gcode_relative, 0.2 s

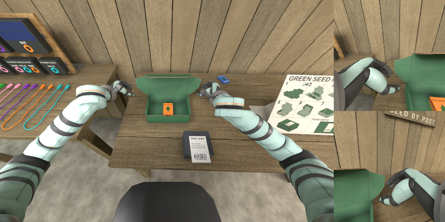R 545 -162 200, 57 45 -69, 76 -61 23, 29, tips 12 18 104, 17 60 105, 4 60 105. L 551 171 191, 37 -58 -73, -89 -45 -10, 31, tips 13 -18 105, 18 -61 105, 3 -61 105. Base. Head 0 44. Camera 152 0 557, 60 0 -80, 0 -100 0

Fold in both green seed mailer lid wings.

T1 G91 G1 X16.1 Y-24.9 Z0.1 A5.7 B7.3 C3.1 S29.7
T2 G91 G1 X12.2 Y8.8 Z5.5 A-3.1 B2.6 C5.5 S30.6
